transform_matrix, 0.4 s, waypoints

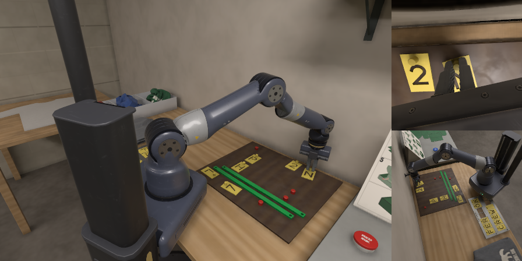R 530 -452 28, 8 -3 -100, -18 -98 1, 11. Base. Camera -420 -342 625, 80 40 -45, 44 -90 -1
matrix: 0.981 -0.178 0.080 0.530 -0.177 -0.984 -0.027 -0.452 0.083 0.012 -0.996 0.028; gripper: 0.011
base: 0.000 0.000 0.000

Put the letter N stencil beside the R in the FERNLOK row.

matrix: 0.981 -0.178 0.081 0.527 -0.177 -0.984 -0.028 -0.444 0.085 0.013 -0.996 0.054; gripper: 0.007
